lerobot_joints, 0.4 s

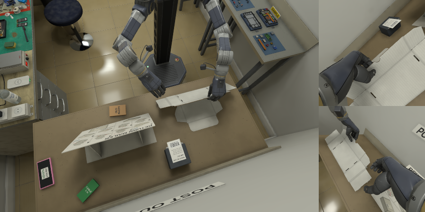R joints 40 81 -36 58 76 -93 -19, 618 -289 230, -4 22 -98, 86 51 8, 60, tips 15 9 125, 21 84 126, 4 84 125, -13 85 122, -28 87 109. L joints -3 81 -43 39 38 -72 19, 721 -1 148, 1 -7 -100, -98 22 -2, 0, tips 17 -43 121, 21 -55 126, 3 -52 124, -13 -49 122, -28 -51 109. Torso joints 528. Base. Camera 986 -416 983, -33 13 -94, 29 96 3
{"right_j1.pos": 40.1, "right_j2.pos": 80.8, "right_j3.pos": -36.3, "right_j4.pos": 57.7, "right_j5.pos": 75.9, "right_j6.pos": -92.8, "right_j7.pos": -18.5, "right_grip.pos": 63, "right_thumb_x.pos": 14.7, "right_thumb_y.pos": 8.9, "right_thumb_z.pos": 124.7, "right_index_x.pos": 21.0, "right_index_y.pos": 84.3, "right_index_z.pos": 125.5, "right_middle_x.pos": 4.1, "right_middle_y.pos": 84.3, "right_middle_z.pos": 125.4, "right_ring_x.pos": -12.8, "right_ring_y.pos": 84.6, "right_ring_z.pos": 121.6, "right_little_x.pos": -27.8, "right_little_y.pos": 86.8, "right_little_z.pos": 109.3, "left_j1.pos": -3.1, "left_j2.pos": 81.3, "left_j3.pos": -43.0, "left_j4.pos": 38.9, "left_j5.pos": 37.7, "left_j6.pos": -71.7, "left_j7.pos": 18.7, "left_grip.pos": 0, "left_thumb_x.pos": 16.9, "left_thumb_y.pos": -43.3, "left_thumb_z.pos": 120.6, "left_index_x.pos": 21.2, "left_index_y.pos": -55.4, "left_index_z.pos": 125.6, "left_middle_x.pos": 3.2, "left_middle_y.pos": -51.8, "left_middle_z.pos": 124.3, "left_ring_x.pos": -13.0, "left_ring_y.pos": -49.0, "left_ring_z.pos": 122.0, "left_little_x.pos": -27.7, "left_little_y.pos": -51.3, "left_little_z.pos": 109.4, "t1.pos": 528.4, "forward.pos": 0.0, "left.pos": 0.0, "turn_left.pos": 0.0}

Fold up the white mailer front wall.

{"right_j1.pos": 41.7, "right_j2.pos": 81.0, "right_j3.pos": -35.0, "right_j4.pos": 58.0, "right_j5.pos": 77.8, "right_j6.pos": -95.5, "right_j7.pos": -21.3, "right_grip.pos": 63, "right_thumb_x.pos": 14.8, "right_thumb_y.pos": 8.4, "right_thumb_z.pos": 124.4, "right_index_x.pos": 21.0, "right_index_y.pos": 83.9, "right_index_z.pos": 125.4, "right_middle_x.pos": 4.1, "right_middle_y.pos": 84.3, "right_middle_z.pos": 125.4, "right_ring_x.pos": -13.1, "right_ring_y.pos": 84.8, "right_ring_z.pos": 121.6, "right_little_x.pos": -27.4, "right_little_y.pos": 86.6, "right_little_z.pos": 109.5, "left_j1.pos": -3.7, "left_j2.pos": 79.9, "left_j3.pos": -43.5, "left_j4.pos": 36.8, "left_j5.pos": 36.6, "left_j6.pos": -67.5, "left_j7.pos": 18.3, "left_grip.pos": 0, "left_thumb_x.pos": 20.1, "left_thumb_y.pos": -70.5, "left_thumb_z.pos": 105.7, "left_index_x.pos": 19.3, "left_index_y.pos": -33.3, "left_index_z.pos": 115.6, "left_middle_x.pos": 4.3, "left_middle_y.pos": -43.3, "left_middle_z.pos": 119.9, "left_ring_x.pos": -12.0, "left_ring_y.pos": -44.7, "left_ring_z.pos": 120.2, "left_little_x.pos": -26.5, "left_little_y.pos": -49.1, "left_little_z.pos": 109.1, "t1.pos": 528.1, "forward.pos": -0.1, "left.pos": 0.2, "turn_left.pos": 0.0}
